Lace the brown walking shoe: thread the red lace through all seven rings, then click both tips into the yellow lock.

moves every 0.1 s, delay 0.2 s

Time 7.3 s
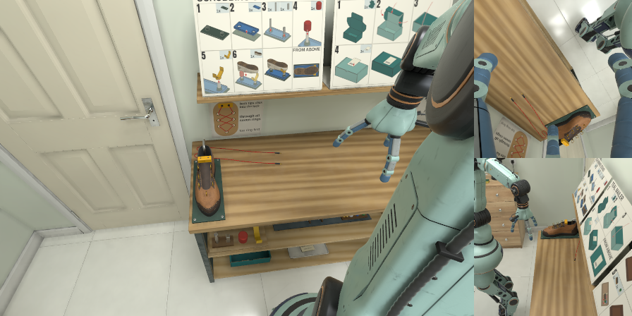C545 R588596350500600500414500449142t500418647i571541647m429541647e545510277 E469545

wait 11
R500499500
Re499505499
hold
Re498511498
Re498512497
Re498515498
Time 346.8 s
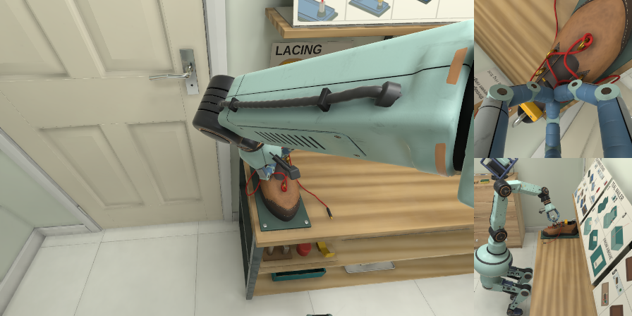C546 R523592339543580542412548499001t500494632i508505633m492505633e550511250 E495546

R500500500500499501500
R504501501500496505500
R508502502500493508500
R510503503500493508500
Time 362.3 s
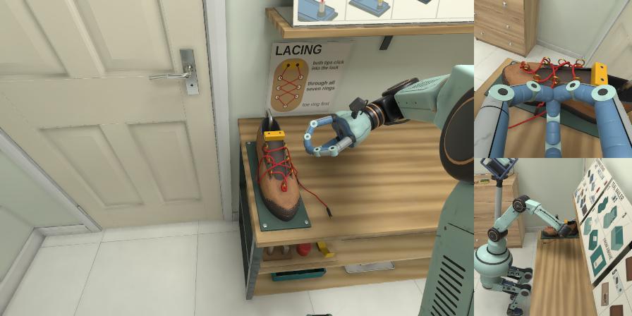C546 R545591345412540474484528595000t500493633i506504634m494504635e569531287 E495546

hold
hold
Ri496498496
R499498500500500498500t500502498m504498496
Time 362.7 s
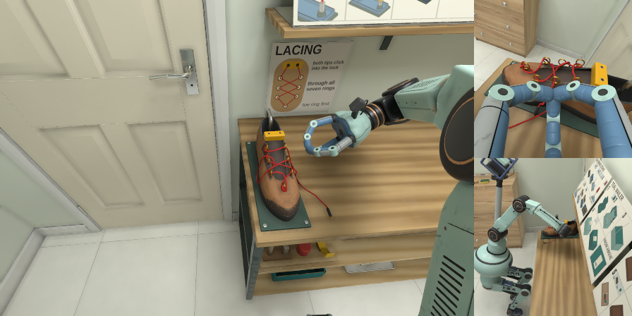C546 R545591345412540474484528595000t500493633i506504634m493504634e569531287 E495546

R496491499501500492500t500498498i500501497m500500497
R491484498502500485500t500491499i506504499m495503498
R488479496502500478500t500489500i509506499m492505499
R486478496503500474500
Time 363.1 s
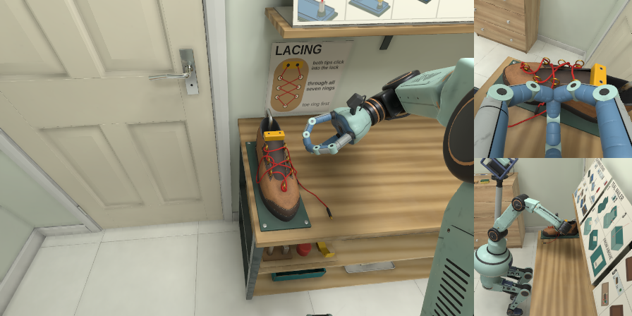C546 R543588344416548474486528595000t500492632i507505633m493505633e567529285 E495546

R484480496506499473500i504502500
R482484497508498473500t500499500m498501500
R480489497510497472500t500501500
R479493497512496471500m500499500
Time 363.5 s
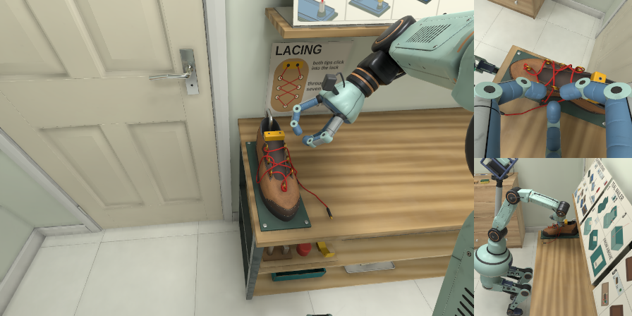C546 R538581343440577478496525597019t500482633i515510632m486509633e559521274 E495546

R479495497513496471500
R479497498514496471500i500499500
R479499498514496471500t500501500m501499500
R479500498513496471500
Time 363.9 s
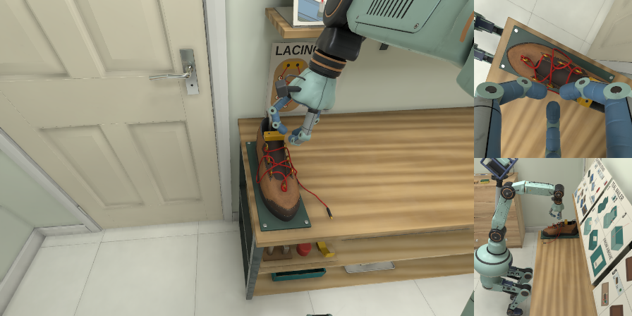C546 R530578342479598492497508600018t500483633i514509632m485509632e552515262 E495546

R480502499512496471500
R480505500512497470500
R480510501511498469500
R481515503510501469500
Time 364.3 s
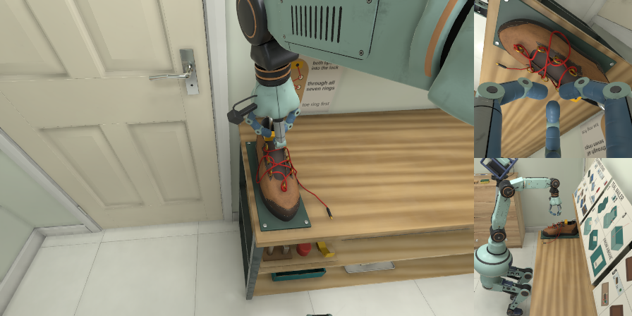C546 R522578342522597511490491599016t500484633i515508632m486508632e548513257 E495546

R483521505509504469500
R485527506507506469500
R486532507506508469500
R488532507505509471500
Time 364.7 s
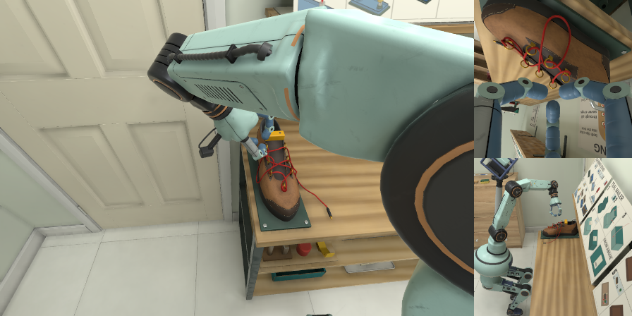C546 R515585344563574522487482597016t500484633i515508632m486508632e536518265 E495546

R491527505504508476500
R493519503502506483500
R497510502501503491500
hold
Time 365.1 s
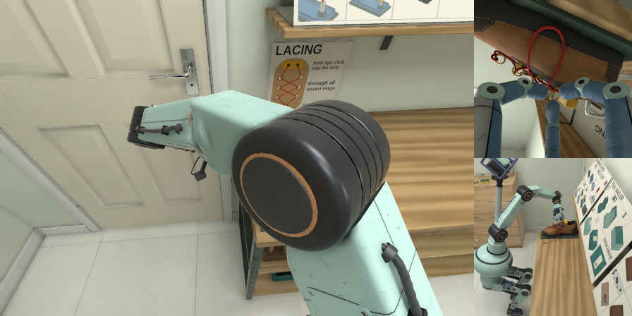C546 R511597346589543517491480597016t500484633i515508632m486508632e516534279 E495546

hold
hold
R508504502
R515507503501500501500
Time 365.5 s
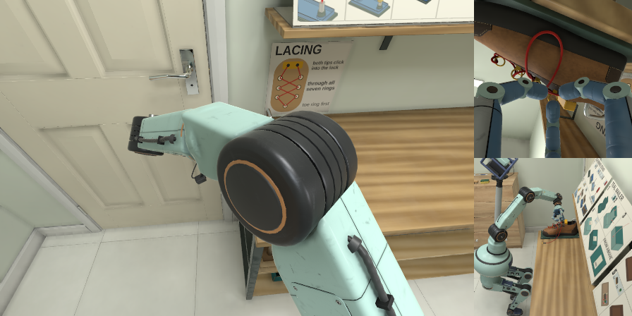C546 R510598346591539516491479597016t500484633i515508632m486508632e513539282 E495546

R515506503
R511504502
R506502501
hold
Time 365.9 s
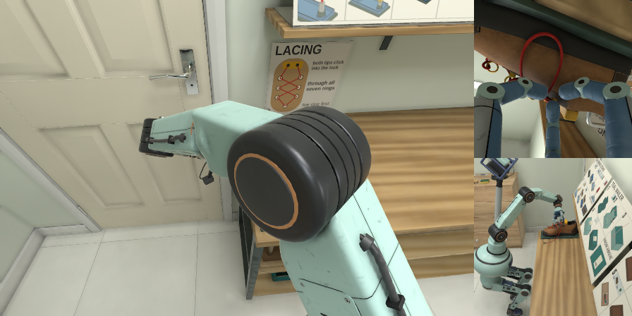C546 R515600347591539517492479597016t500484633i515508632m486508632e515538282 E495546

hold
hold
hold
hold
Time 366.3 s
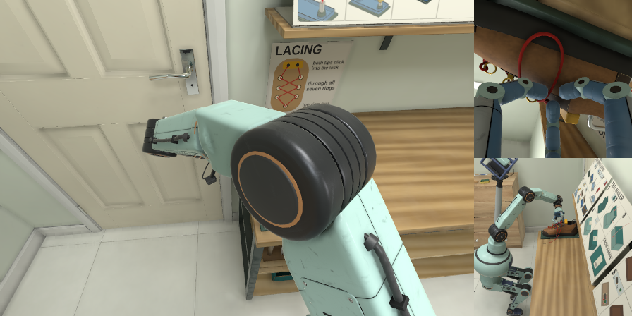C546 R516601347590539516492479597016t500484633i515508632m486508632e516537282 E495546

R501501500
R503502501
R504502501
R504502501
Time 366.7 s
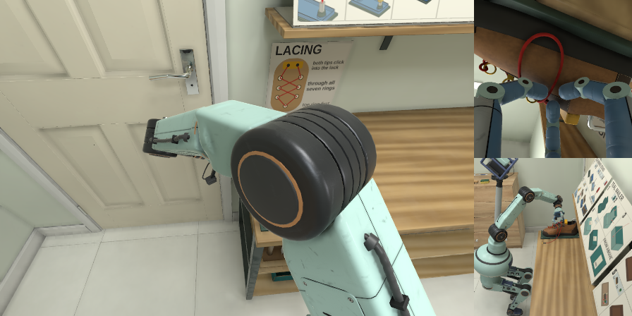C546 R517601348590539516492479597016t500484633i515508632m486508632e516537282 E495546

R504501500
R500500500
Ri499500501
Rm499501501
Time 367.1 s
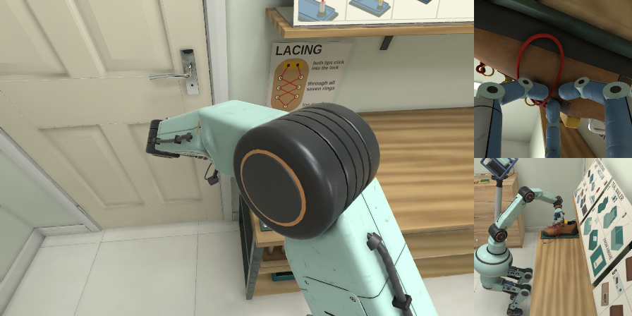C546 R518602348590539517491479597015t500485632i515508632m487508632e517537283 E495546

hold
Rm498501501
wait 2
Rt500502500i498498500m501500501
Rt500505500i495497500m504498501
hold
Rt500505500i495497499m504497500
Rt500504500i495497500m505497500
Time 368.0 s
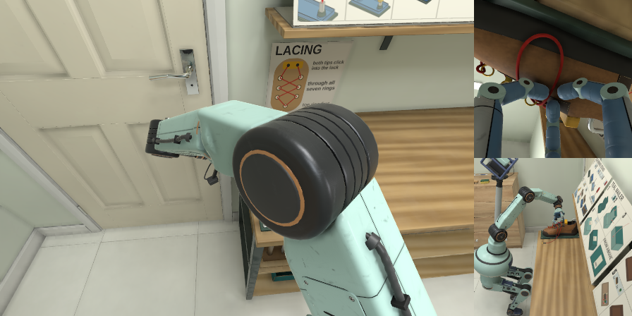C546 R517602348590539517492479597012t500486633i512507633m488507633e516537283 E495546

Rt500504500i495497500
R501500500t500505500i496497500m505497500
Rt500505500i495497499m505497499
Rt500506499i494497499m501499499
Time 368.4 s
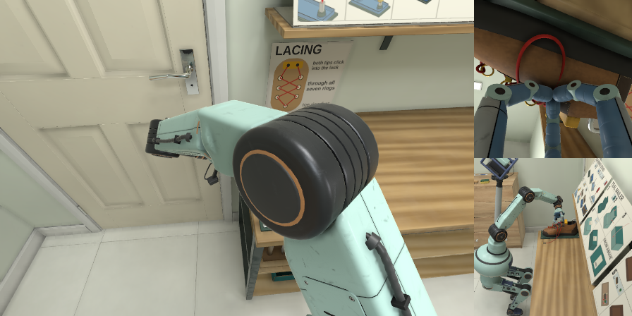C546 R518602348590539516492479597001t500492633i507504633m492504633e516537283 E495546

Rt500502498i497498497m503498497
Rt500505496i494496495m507495495
R501500500t500506495i492495493m509494494
hold
hold
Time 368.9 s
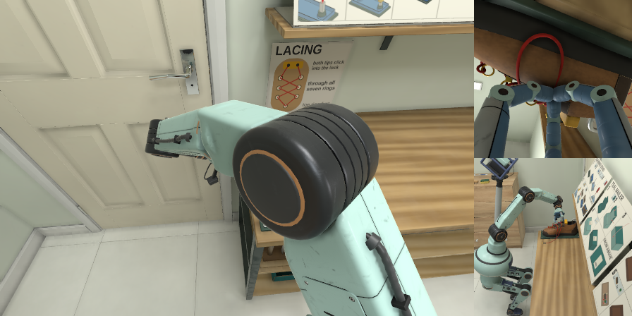C546 R518602348590539517492479597000t500493634i506504634m493505634e516537283 E495546

hold
hold
hold
R501500500
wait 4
R499497500
R498493499
R496488498
R496484497
R498480495
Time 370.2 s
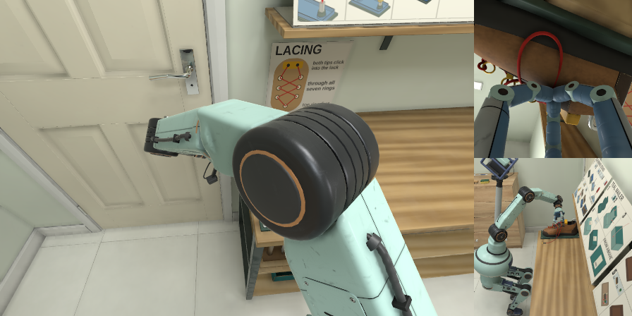C546 R517600348590539516492479597000t500493634i505503634m494505634e516537282 E495546

R501477494
R501478492
R500480489
R497489484m508494494
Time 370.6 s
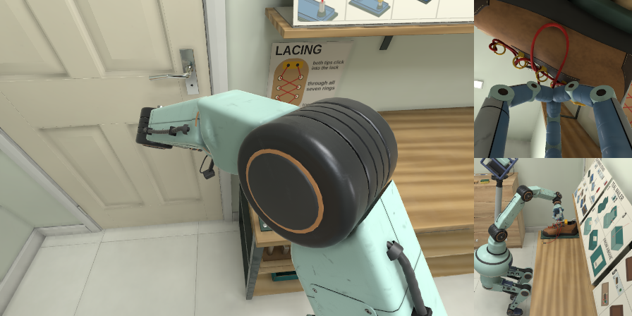C546 R516592346590539517491478597000t500493634i505503634m494505634e518534280 E495546

R493499482
R489511486
R486520492
R485524497
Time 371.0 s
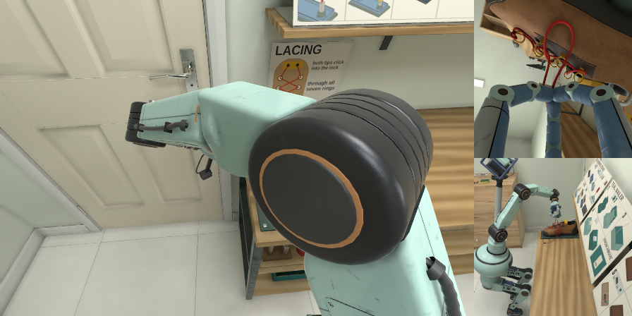C546 R515587339590539517491479597000t500493634i505503634m494505634e519530276 E495546

R486524499
R488521500
R491515500
R496508500
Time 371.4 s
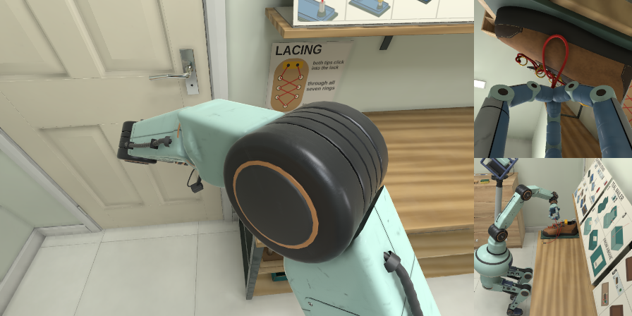C546 R509596337591539516492479597000t500493634i505503634m494505634e514534278 E495546

R499503500
hold
hold
hold
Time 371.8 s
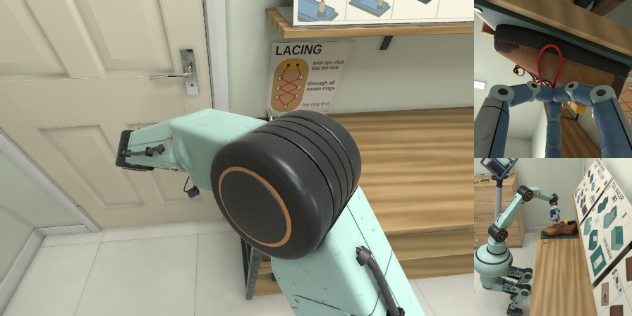C546 R506601337591539516492479597000t500493634i505503634m494505634e512537279 E495546

Rt500503497i496497495m504496495
Rt500496498i504502497m498500497
Rt500491499i508504498m493503498
Rt500491500i509505499m492503500
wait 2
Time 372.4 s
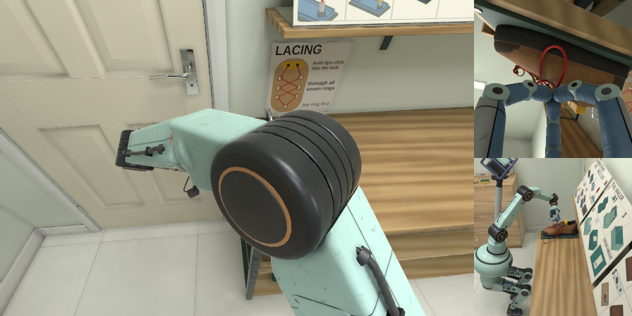C546 R506601337590539516492479597007t500488632i509505632m490506632e512537279 E495546

Rm499501500
hold
hold
hold
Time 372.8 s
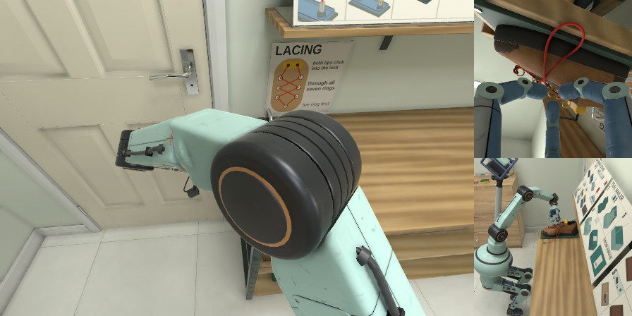C546 R506600337590539516492479597016t500484633i514508632m486508633e512537279 E495546

hold
R497493499
R496486499499499501500
R500478499497496507500
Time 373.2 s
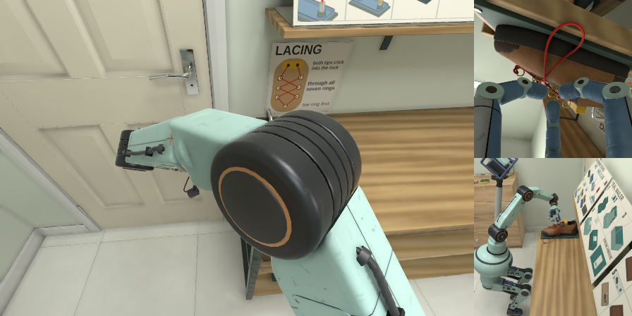C546 R506600337590539516492479597017t500484633i514508632m486508632e512537279 E495546

R507473500494492514500
R515471500492488520500
R520473500490486524500
R522476500489485526500
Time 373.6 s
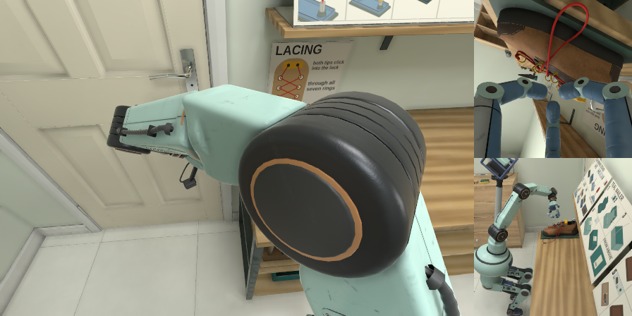C546 R507591337582553521486483598017t500484633i514508632m486508632e518530274 E495546

R523479501490484527500
R525484502491483527500
R526488502492483527500
R526494502493484527500
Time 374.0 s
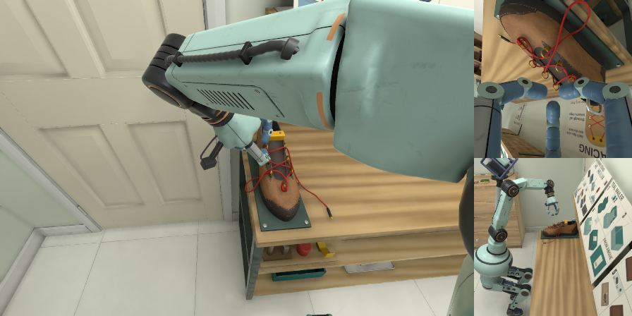C546 R516582338550583526468490594017t500484633i514508632m486508632e540515260 E495546

R527497502494483527500
R528500503495483527500
R527502504496483527500
R525504505497483527500
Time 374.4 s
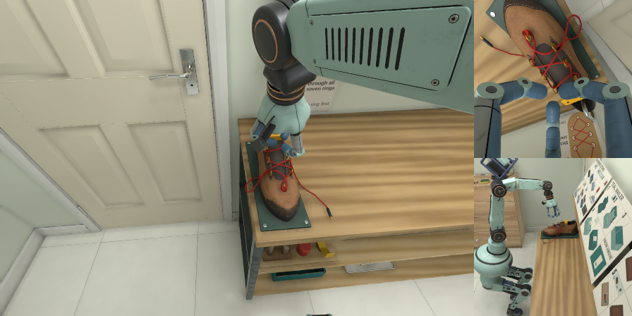C546 R527580339507597523451483585017t500484633i514508632m486508632e554509245 E495546

R524507505497482527500
R522511506497482528500
R518515506497483528500
R514521506498484529500
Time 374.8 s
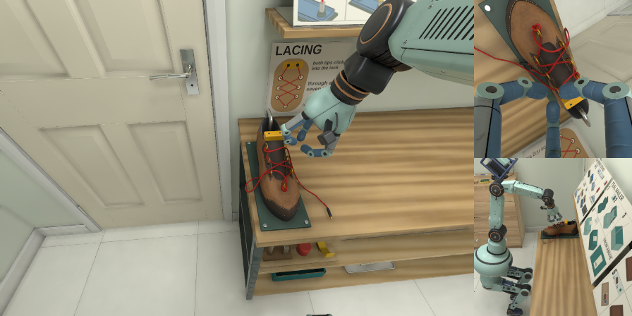C546 R537582340464592514441465573017t500484633i514508632m486508632e552509244 E495546

R511524505498484528500
R509527505498484528500
R508529505498485528500
R506525504498488523500
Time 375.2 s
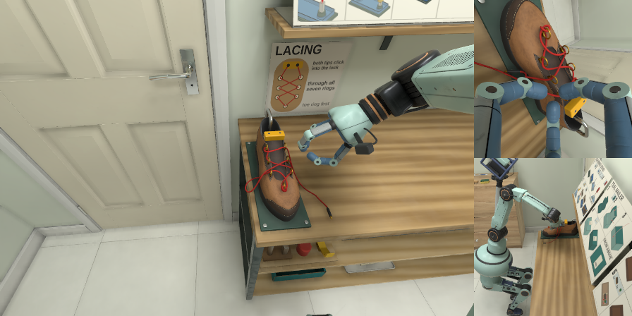C546 R542591342427569497444443561017t500484633i514508632m486508632e558515264 E495546

R504519503498491518500
R501510501499495510500
R500504500500498503500
hold
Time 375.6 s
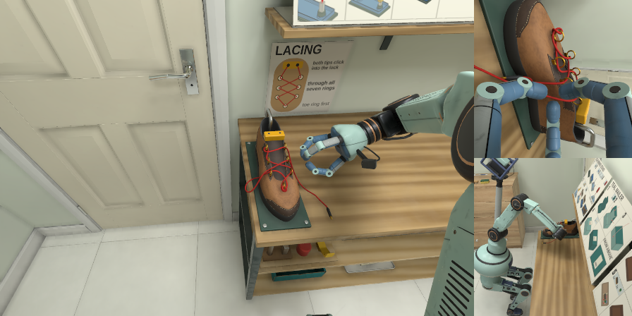C546 R544600343411543483455429555017t500484633i514508632m486508632e568528283 E495546

R500500500
R499501500
R493504500
R486508499
R485508498
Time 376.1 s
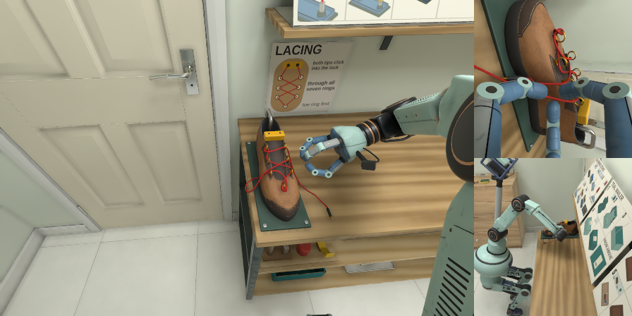C546 R544600343411542482455429554017t500484633i514508632m486508632e569530285 E495546

R489506498
R495503499
hold
hold
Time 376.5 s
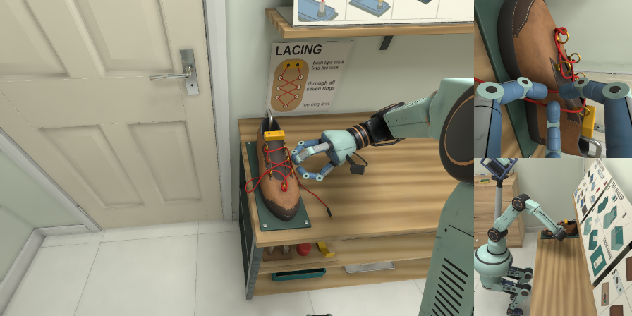C546 R538603343411542482455429554017t500484633i514508632m486508632e567530285 E495546

R499500500
R498500500
R497501499
R497502499
R496502499
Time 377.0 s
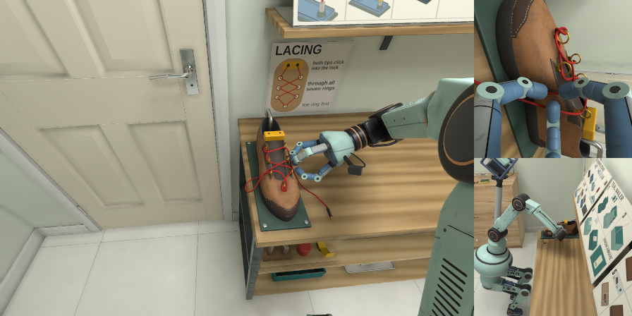C546 R538603343411542482455429554017t500484633i514508632m486508632e567530285 E495546

R496501499499500500500
R496501499
R497502500
R500500500
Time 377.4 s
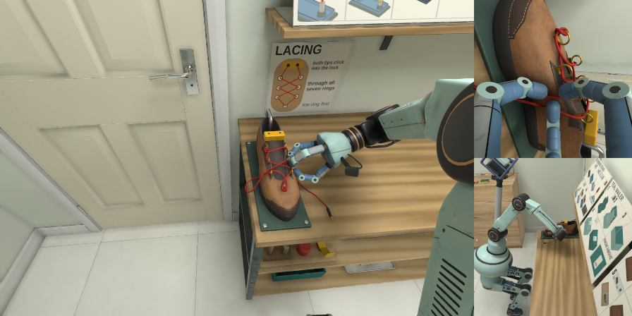C546 R536604342411542482455429554017t500484633i514508632m486508632e566529285 E495546

Rm499500502
hold
Rm499500501
hold
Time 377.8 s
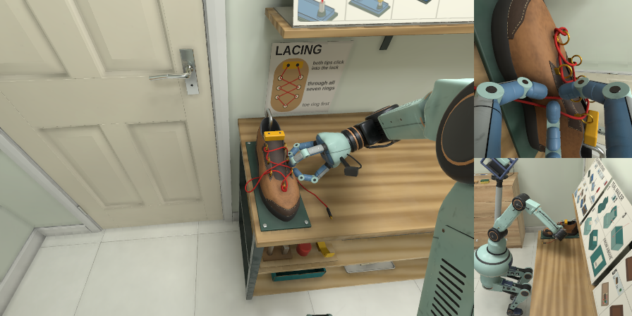C546 R536604342411542482455429555016t500484633i514508632m486508632e566529285 E495546

hold
Rt500505500i496498501m504498501
Ri496498500m504498500
Rt500505500i496498500m504498500
Rt500505500i495497500m504497500
R500500500t500504500m504498500
Rt500505500i496497500m504498500
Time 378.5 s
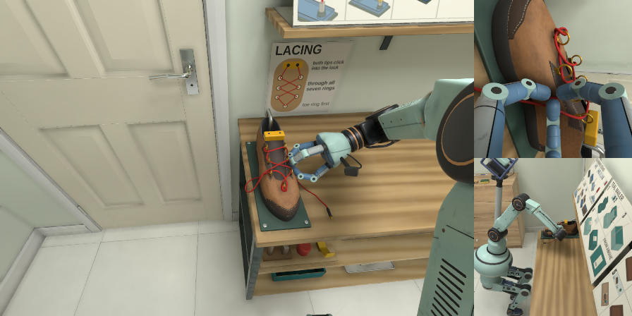C546 R536604342411542482455429555008t500488633i511507633m490506632e566529285 E495546

Rt500505500i495497500m504498500
Rt500505500i495497499m505498500
Rt500506499i494497499m505497499
Rt500503498i496498497m503499498
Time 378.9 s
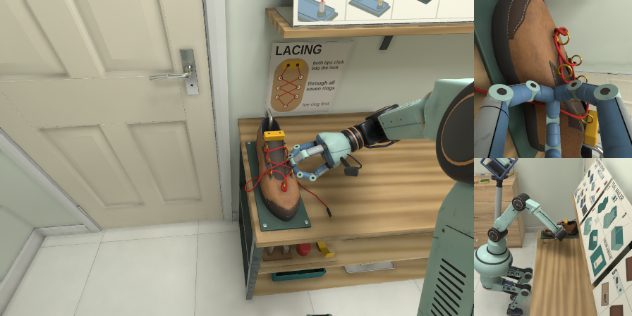C546 R536604342411542482455429555000t500493633i508504634m492504633e566529285 E495546

Rt500506496i493496495m506496495
Rt500507494i491495492m509495493
Rt500507495i491495493
hold
hold
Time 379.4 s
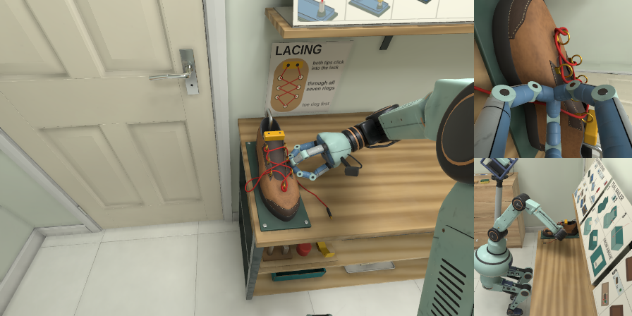C546 R536604342411542482455429555000t500494634i507504635m493504634e566530285 E495546

hold
R502497500
R505495501
R508492502
R510490502
R513488502
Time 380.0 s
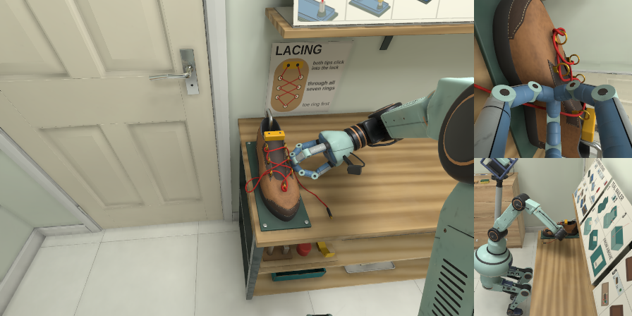C546 R538603342411542482455429555000t500495634i507504635m493505634e566529285 E495546

R516487503
R515488503
R511491502
R506495501
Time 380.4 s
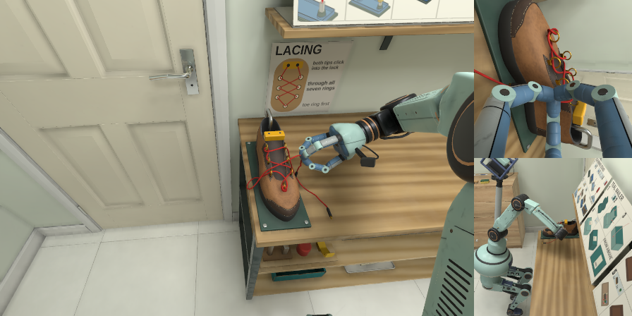C546 R544597344411542482455429555000t500495634i507504635m493505634e568529284 E495546

hold
hold
hold
hold
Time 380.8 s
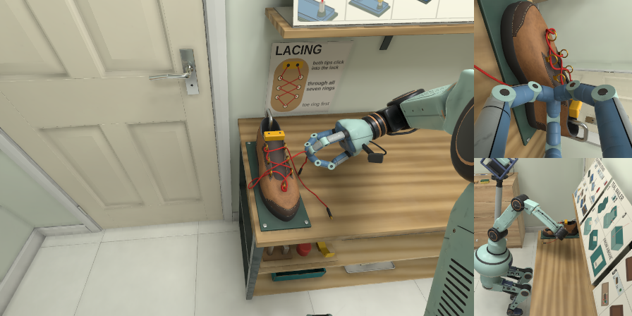C546 R546595344411542482455429555000t500495634i507504635m493505634e569529284 E495546

hold
hold
hold
hold
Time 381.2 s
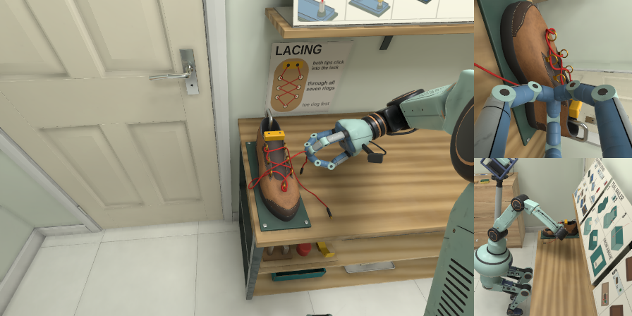C546 R546595344411542482455429555000t500495634i507504635m493505634e569529284 E495546

hold
hold
hold
hold
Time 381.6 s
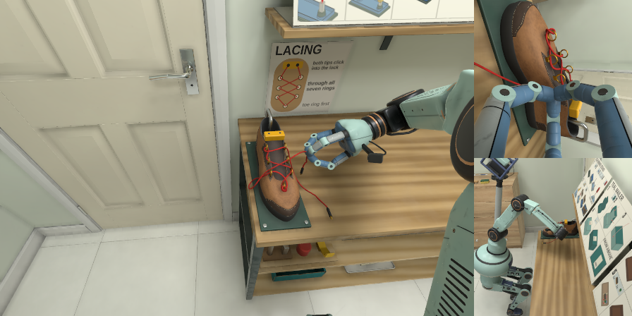C546 R546595344411542482455429555000t500495634i507504635m493505634e569529284 E495546

R501500500501500499500
R505500501502501493500
R509499501504502486500
R513499501506502480500
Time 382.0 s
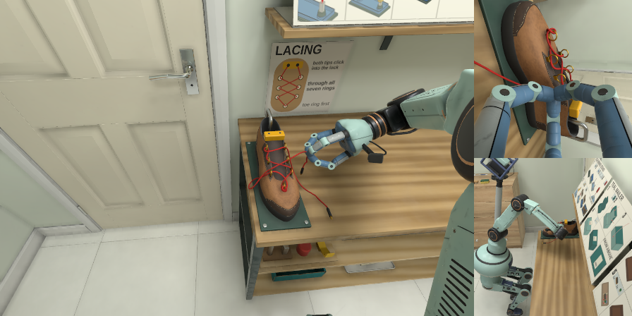C546 R546596344412544482454429554000t500495634i507504635m493505634e569529284 E495546

R515499501507502476500
R517499502508503473500
R517499501508503473500
R518499501508503473500
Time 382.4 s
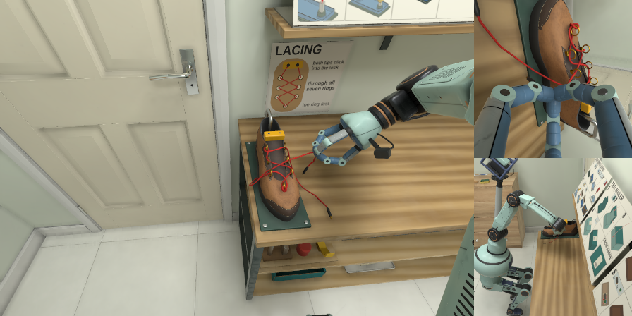C546 R553596345429570490436442550000t500495634i507504635m493505635e566523277 E495546

R519500502508504473500
R521501502508504473500
R524501502507503473500
R527501504507503476500
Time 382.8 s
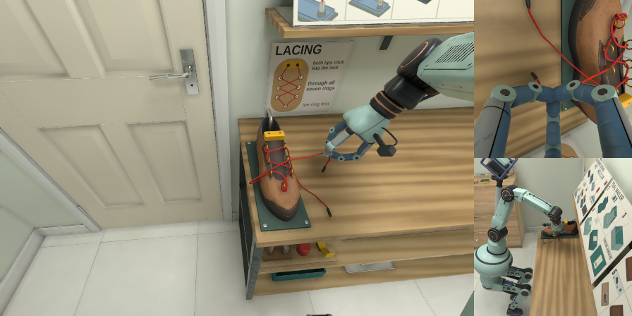C546 R562596346461592503420464548000t500495634i507504634m493505635e559516266 E495546

R529503504506502479500
R531504504504502485500m508495494
R531504504502501491500
R532504505501501495500
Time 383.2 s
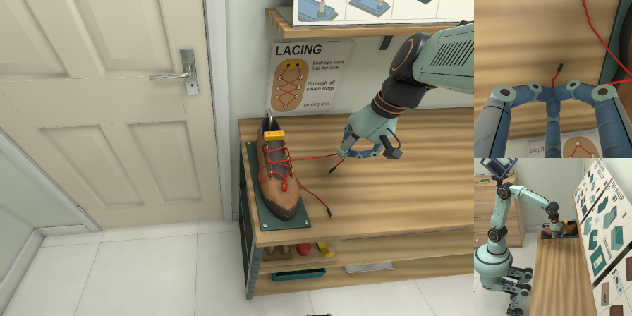C546 R575597348493599513413487548000t500495634i507504635m493504634e556513259 E495546

R530505505
R522507505
R510509505
R496512504
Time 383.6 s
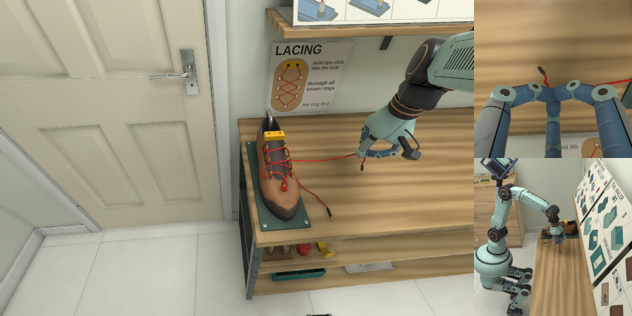C546 R588599350499599515413492549000t500495634i507504635m493504635e558514262 E495546

R485513503
R480515504
R479517504
R481520503
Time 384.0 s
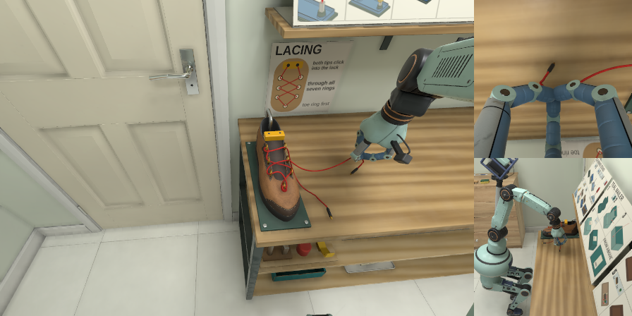C546 R585604352499599515413492549000t500495634i507504635m493504635e559516264 E495546

R483522503
R488523502
R492522501
R495517501
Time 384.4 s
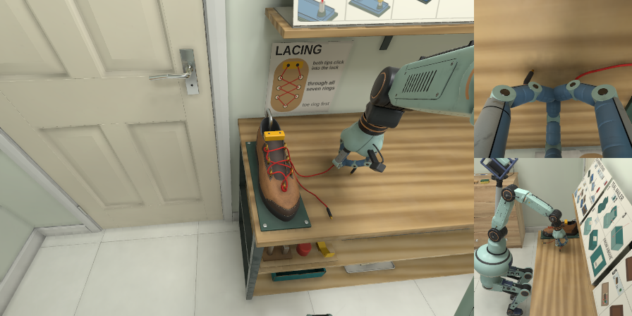C546 R577613354499599515413492549000t500495634i507504635m493505635e557517266 E495546

R497512500
R499506500
hold
hold
